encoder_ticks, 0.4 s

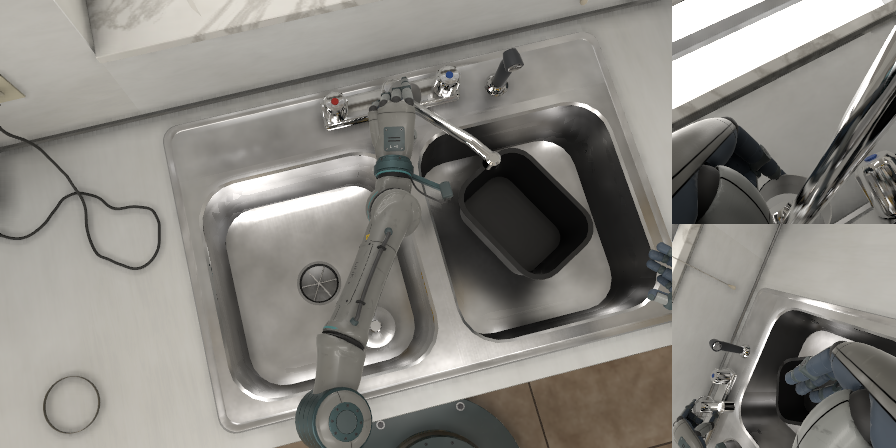R joints 144 107 89 134 70 97 -73, 411 -292 254, 66 73 -18, 48 -60 -64, 93, tips 15 -10 122, 21 103 119, 4 105 123, -13 105 119, -28 101 98. L joints 98 4 67 47 -4 23 -65, 828 -84 78, 68 -36 -64, -65 11 -75, 29, tips 15 -11 123, 15 -77 123, 7 -33 75, -8 -30 68, -17 -30 60. Torso joints 697. Camera 432 170 1133, 20 -6 -98, -31 -95 0
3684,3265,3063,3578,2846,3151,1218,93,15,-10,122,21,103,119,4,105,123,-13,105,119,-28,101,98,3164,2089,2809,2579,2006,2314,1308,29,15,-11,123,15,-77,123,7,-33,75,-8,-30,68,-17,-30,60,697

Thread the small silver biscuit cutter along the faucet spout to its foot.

3684,3264,3062,3577,2846,3150,1218,93,15,-10,122,21,103,119,4,105,123,-13,105,119,-28,101,98,3181,2034,2715,2464,2269,2201,1265,14,15,-18,122,15,-69,123,7,-32,72,-8,-30,64,-16,-30,58,697
